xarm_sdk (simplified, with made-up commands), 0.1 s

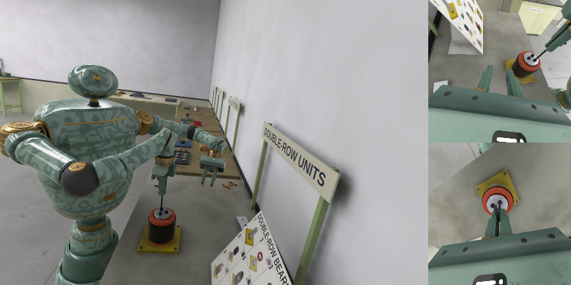R 396 55 214, 0 0 -100, -37 93 0, 5. L 490 229 224, 29 -77 -57, -94 -35 -1, 30. Base. Camera 912 -508 667, -47 83 -29, 84 52 13
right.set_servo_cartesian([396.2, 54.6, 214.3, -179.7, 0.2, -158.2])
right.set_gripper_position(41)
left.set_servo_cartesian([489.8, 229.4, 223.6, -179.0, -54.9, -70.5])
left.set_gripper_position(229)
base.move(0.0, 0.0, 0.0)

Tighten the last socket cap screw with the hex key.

right.set_servo_cartesian([396.3, 54.9, 214.2, -179.8, 0.1, -130.7])
right.set_gripper_position(2)
left.set_servo_cartesian([489.6, 229.3, 223.8, -178.9, -54.9, -70.5])
